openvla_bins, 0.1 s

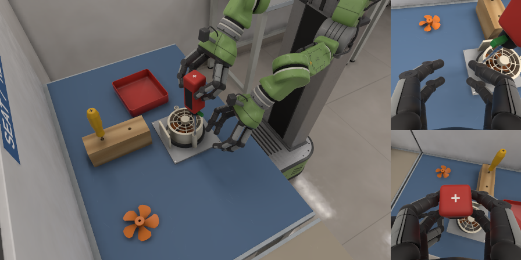R -3 -100 701, -51 81 27, -69 -58 44, 35, tips 18 -26 146, 18 26 146, -18 25 146, -18 -26 146. L 60 20 769, -64 62 46, -31 -75 58, 42, tips 18 29 147, 18 -29 147, -18 -29 147, -18 29 147. Base. Camera 747, 1 -62 -79

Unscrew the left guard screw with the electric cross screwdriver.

128 129 129 128 128 128 41 128 128 128 128 128 128 128 128 128 128 128 128 128 128 128 128 128 128 86 128 128 128 128 128 128 128 128 128 128 128 128 128 128 128
